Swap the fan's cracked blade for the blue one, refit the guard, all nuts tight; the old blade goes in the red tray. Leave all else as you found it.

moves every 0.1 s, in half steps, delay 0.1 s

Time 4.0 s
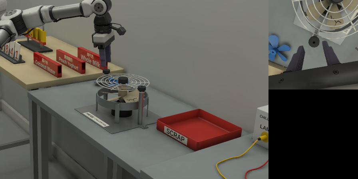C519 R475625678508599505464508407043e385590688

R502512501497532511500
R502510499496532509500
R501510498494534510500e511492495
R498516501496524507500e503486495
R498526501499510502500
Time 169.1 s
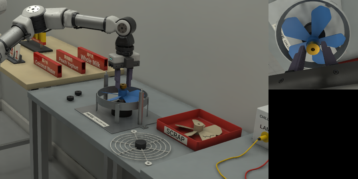C519 R493640655500600500577500563037e406582677

hold
R500500500500502500481
R500500500
R500500500500500500500
hold
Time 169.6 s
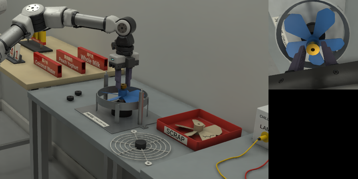C519 R493640655500600500575500566036e406581677

hold
hold
R501500502500508500500
R501500502500544500500
R501502502500584500500
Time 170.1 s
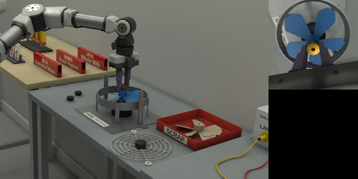C519 R493640655500600500579500561027e406582677

R501502502500604500500
R501502502500606500500e505530511
R501502502500606500500
R501502502500608500500
R500502500500608500500
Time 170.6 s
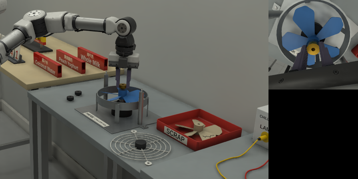C519 R493640655500600500596500470027e408589680

R501502502500606500500
R500502500500606500500
R501502502500606500500
R501502502500608500500
R500502500500608500500
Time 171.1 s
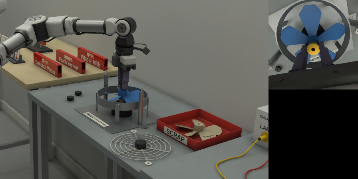C519 R493640655500600500516500401027e409594681

R500502500500606500500
R500502500500606500500
R501502502500608500500
R501502502500608500500
R501502502500606500500e498500501
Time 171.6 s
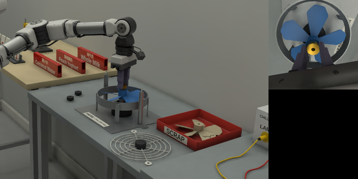C519 R493640655500600500433500426027e409598681

R500502500500606500500
R501502502500606500500
R501502502500608500500
R501502502500608500500
R501502502500606500500e496486499
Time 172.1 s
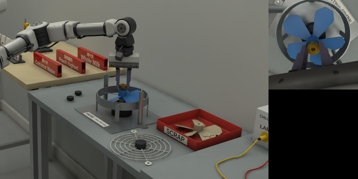C519 R493640655500600500401500517027e410600681

R501502502500606500500
R501502502500606500500
R501502502500606500500
R501502502500608500500
R501502502500608500500
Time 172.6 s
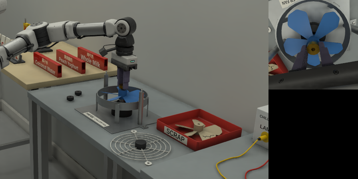C519 R493640655500600500461500592027e410600681

R500502500500600500510
R500502500500562500500
R500502500500522500500
hold
hold
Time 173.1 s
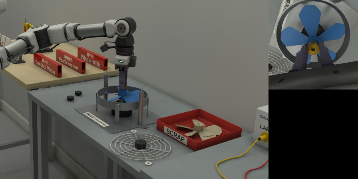C519 R493640655500600500518500598027e410601682

hold
hold
hold
hold
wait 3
R500500500500456500500
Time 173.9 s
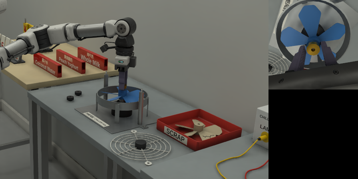C519 R493640655500600500518500598037e410601682

R500500500500412500500
R500500500500398500500
R500500500500396500500
R501500502500396500500
R501500502500396500500
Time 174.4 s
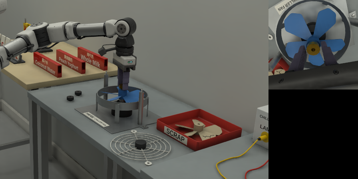C519 R493640655500600500441500581037e409598681

R500500500500394500500
R500498500500394500500
R500498500500396500500
R500500500500396500500
R500500500500396500500
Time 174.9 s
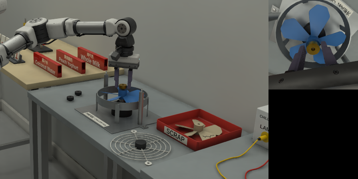C519 R493640655500600500400500496037e408593680

R500500500500396500500
R500500500499396498500
R500500500500396500500
R500500500500394500500
R502498499500394500500
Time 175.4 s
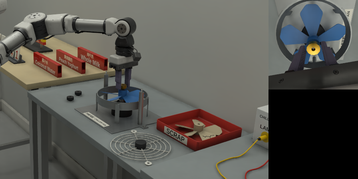C519 R493640655500600500448500415037e407588679

R500500500500396500500
R500500500500396500500e498494499
R500500500500396500500e498502501
R500500500500396500500
R500500500502396499500e500500500
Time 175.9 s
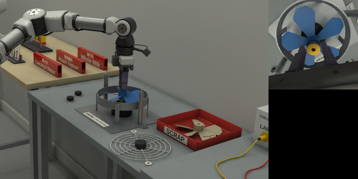C519 R493640655500600500542500409037e407585678

R500498500502396499500e501506502
R500500500500396500500
R500500500500394500500e500498500
R500500500499394498500e501506504
R500502500499396498500
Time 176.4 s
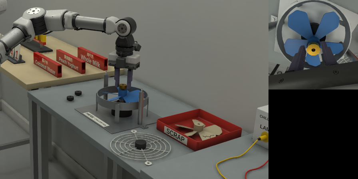C519 R493640655500600500599500485037e407586679

R500500500500396500500e499498498
R500498500500396500500e504508501
R502500499500396500500
R501500502500402500500
R500500500500438500500
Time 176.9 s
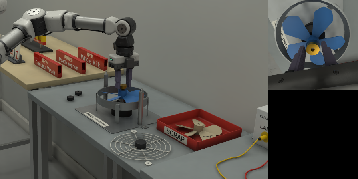C519 R493640655500600500568500573037e407584678

hold
hold
R500500500500500500481
hold
hold
hold
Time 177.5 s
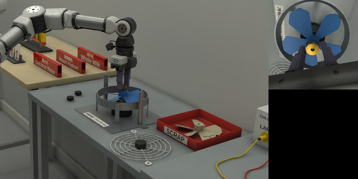C519 R493640655500600500553500585037e407583678

hold
hold
R501500502500508500500
R501500502500544500500
R501500502500582500500
